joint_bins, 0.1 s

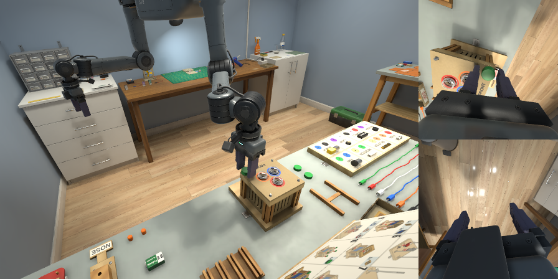R joints -5 -2 12 105 -5 -99 -8, 393 -314 173, 0 0 -100, 0 -100 0, 94. L joints -5 3 38 94 66 -96 62, 241 538 140, 0 0 -100, -25 -97 0, 39. Torso joints 653. Base. Camera 663 776 565, -62 -57 -54, -65 76 -5

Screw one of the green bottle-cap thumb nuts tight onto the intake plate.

128 128 128 128 128 128 128 255 128 127 129 129 123 128 178 105 128 128 128 128
